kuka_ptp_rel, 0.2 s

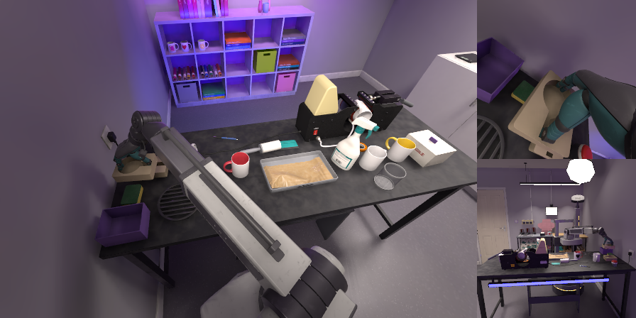R joints -25 98 134 28 -73 -55, 622 369 167, 6 -1 -100, 22 97 0, 93, tips 14 -6 122, 23 102 120, 6 102 124, -8 31 78, -18 32 70. Torso joints 629. Base. Camera 29 147 757, 63 -21 -74, -32 -95 0

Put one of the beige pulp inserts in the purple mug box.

PTP_REL {A1 -3.08, A2 -0.40, A3 -16.7, A4 -0.34, A5 0.69, A6 1.35}
GRIP(93.1)
